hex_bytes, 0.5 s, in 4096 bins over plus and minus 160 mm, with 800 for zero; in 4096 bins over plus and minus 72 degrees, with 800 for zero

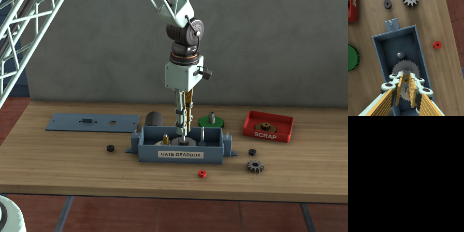R 36 778 1281, 0 100 0, -42 0 -91, 16. Base. Camera 884, 0 50 87, 100 -1 0

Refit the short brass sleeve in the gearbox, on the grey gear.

7FA7F3886800800800EC0800800800
